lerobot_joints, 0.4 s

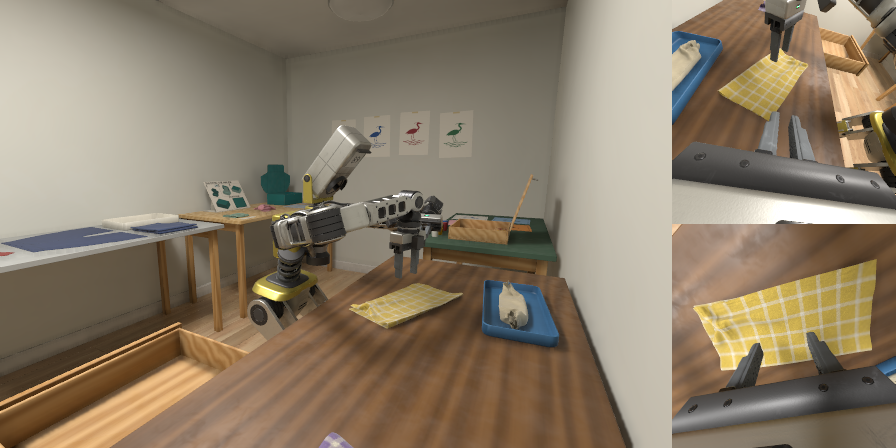R joints 107 38 -90 103 -74 98 -92, 417 -139 897, -1 -1 -100, 37 93 -1, 62. L joints 65 61 -47 111 128 -70 134, 394 124 944, -3 -86 -50, -100 3 0, 15. Torso joints 239. Base. Camera 669 -1086 1203, -45 88 -17, 89 46 0
{"right_j1.pos": 107.0, "right_j2.pos": 38.0, "right_j3.pos": -90.0, "right_j4.pos": 103.2, "right_j5.pos": -74.2, "right_j6.pos": 97.8, "right_j7.pos": -91.9, "right_grip.pos": 56, "left_j1.pos": 64.9, "left_j2.pos": 61.4, "left_j3.pos": -47.5, "left_j4.pos": 111.3, "left_j5.pos": 128.3, "left_j6.pos": -69.8, "left_j7.pos": 133.7, "left_grip.pos": 14, "t1.pos": 239.5, "forward.pos": 0.0, "left.pos": 0.0, "turn_left.pos": 0.0}

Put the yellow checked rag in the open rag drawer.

{"right_j1.pos": 101.3, "right_j2.pos": 40.0, "right_j3.pos": -92.6, "right_j4.pos": 106.0, "right_j5.pos": -80.6, "right_j6.pos": 92.0, "right_j7.pos": -91.4, "right_grip.pos": 56, "left_j1.pos": 64.9, "left_j2.pos": 61.4, "left_j3.pos": -47.5, "left_j4.pos": 111.3, "left_j5.pos": 128.3, "left_j6.pos": -69.8, "left_j7.pos": 133.7, "left_grip.pos": 14, "t1.pos": 239.5, "forward.pos": 0.0, "left.pos": 0.0, "turn_left.pos": 0.0}
